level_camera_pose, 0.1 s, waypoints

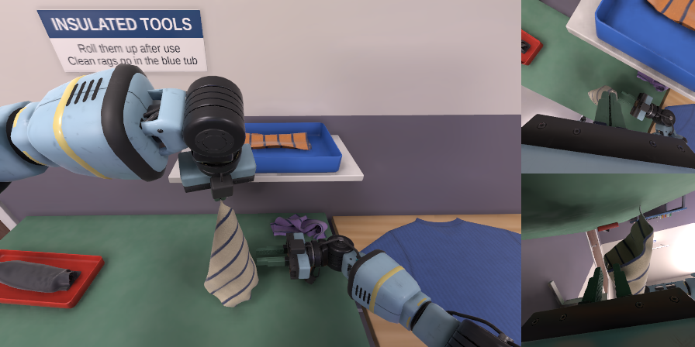R 0 539 374, -100 5 -2, 2 0 -100, 20. L -80 295 344, -13 91 40, 96 1 29, 1. Base. Head 0 36. Camera 634, 0 58 81, 100 0 0
R500635343400505498502500400020 L480574336487591540596501529001 B500500500 E500500

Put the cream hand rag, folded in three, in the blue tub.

R498635344400505498502500400020 L480574336487591540596501529000 E500498
